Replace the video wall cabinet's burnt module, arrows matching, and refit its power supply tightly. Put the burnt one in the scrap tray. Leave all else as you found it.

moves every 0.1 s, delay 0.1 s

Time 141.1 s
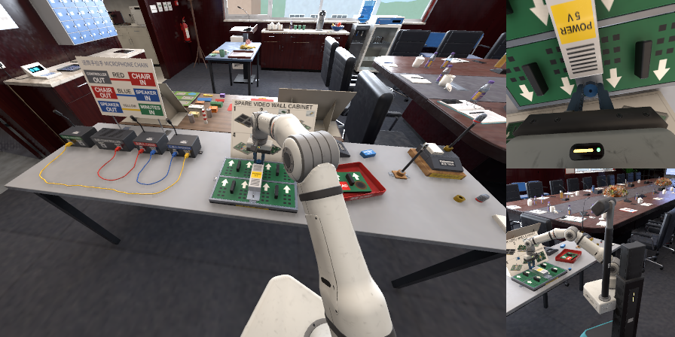C545 R508642404498600499405499532025e530555319

R499500500500560500500
R499500500500560500500
R499500500500560500500
R499500500500559500500
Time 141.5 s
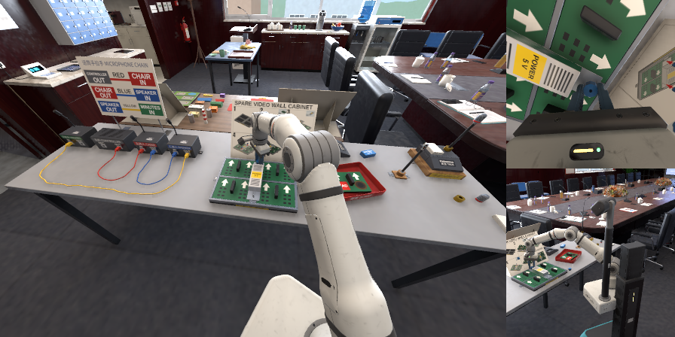C545 R508642403499600500477500597025e530555318

R499500500500559501500
R499500501500560501500
R499500501500560501500
R499500501500560501500
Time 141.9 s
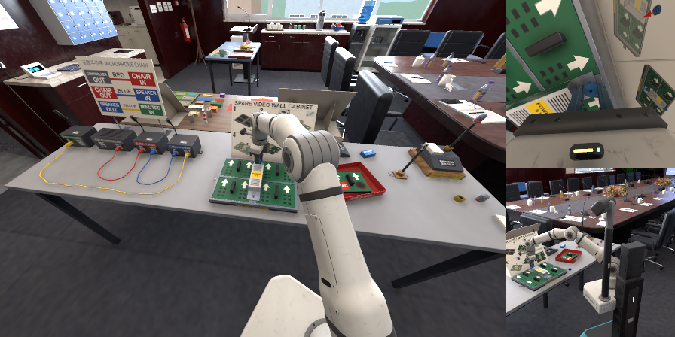C545 R508642403499600499561501579025e530555319

R499500501500560501500
R499500501500560501500
R499500501500559501500
R499500501500559501500
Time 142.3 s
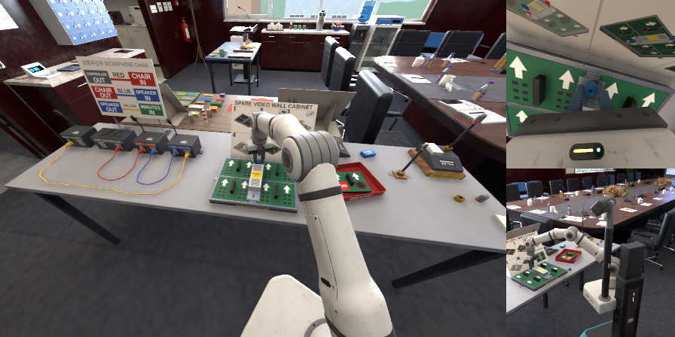C545 R508642403500600499600500502025e530555319

R500500501501560501500
R500500501501560501500
R500500501501559501500
R500500501501559501500
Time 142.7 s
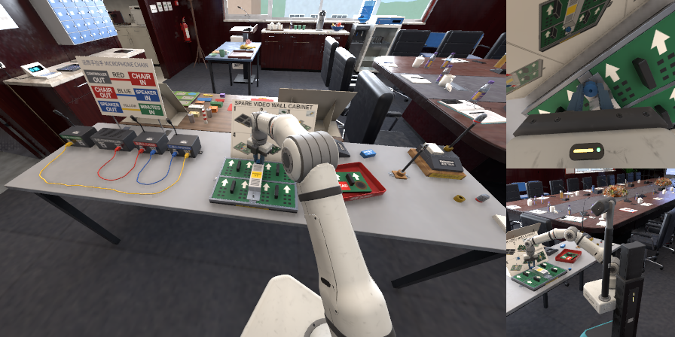C545 R507642403499600498564499423025e530555319

R500500501501560501500
R500500501501560500500
R500500501501559500500
R500500500501559500500
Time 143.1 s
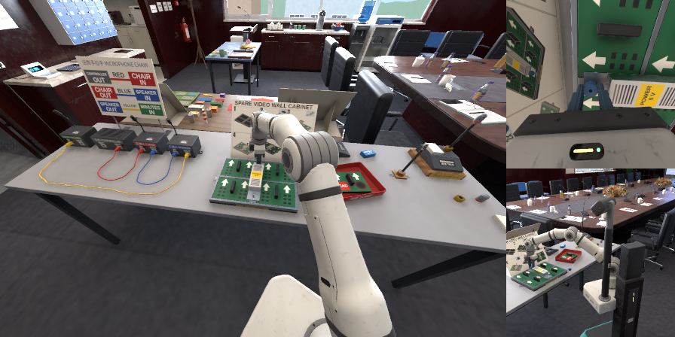C545 R507642403499600498491498400025e530555319

R500500500501559500500
R500500500500555500510
R500500500500535500507
hold
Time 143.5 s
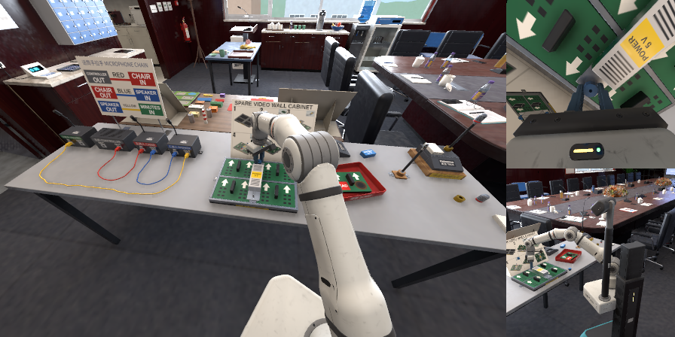C545 R507642404498600498419497442025e530555319

hold
R500500500500496500500
R500500500501475500500
R500500500501453500500
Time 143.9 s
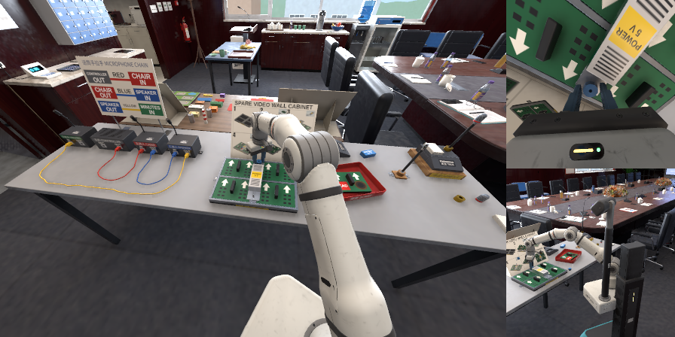C545 R507642404498600499416498446032e531555319

R500499499500443499500
R500499499500441499500
R500500500500441500500
R500500500500441500500
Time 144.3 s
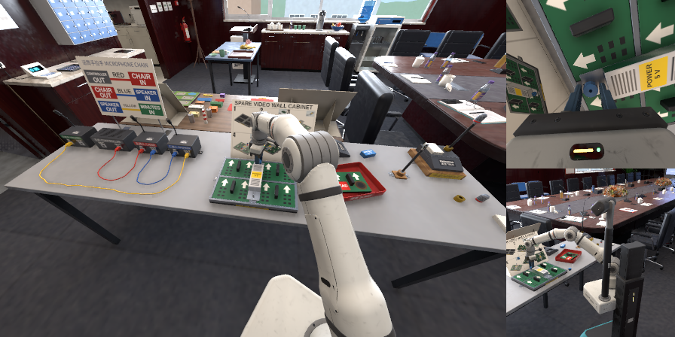C545 R507642403499600499485499401032e530555319

R500500500500440500500
R500499500500440500500
R500499500500441500500
R500500500500441500500
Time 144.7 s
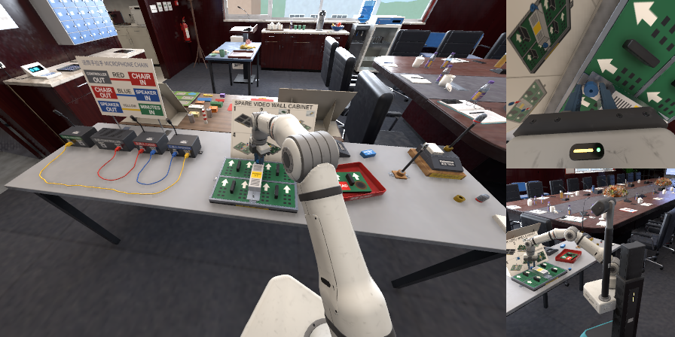C545 R507642404499600499560500420032e530555319

R500500500500441500500
R500500500500441500500
R500500500500441500500
R500500500500441499500
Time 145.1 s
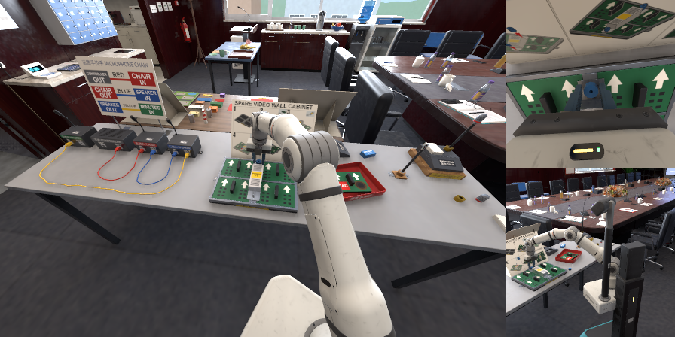C545 R507642404498600499600502507032e530555319

R500500500501440499500
R500500499500440500500
R500499499500441500500
R500499500500441500500
